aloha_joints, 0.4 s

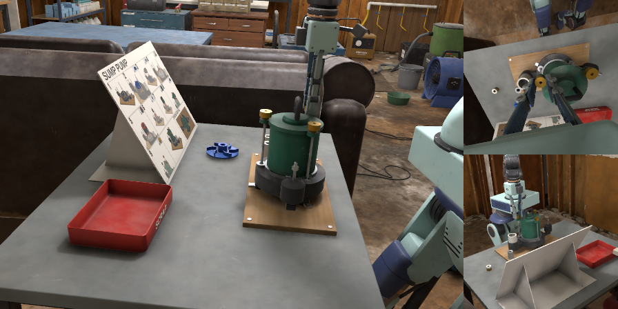R joints 30 5 -11 128 1 47 143, 291 -226 197, 0 0 -100, 9 100 0, 25. Torso joints 373. Base. Camera 572 711 481, -10 -91 -40, -99 9 5
[0.529, 0.089, -0.195, 2.234, 0.025, 0.818, 2.495, 0.18, 0.373, 0.000, 0.000, 0.000]

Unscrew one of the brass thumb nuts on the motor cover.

[0.573, 0.084, -0.147, 2.239, 0.011, 0.809, 1.556, 0.11, 0.373, 0.000, 0.000, 0.000]
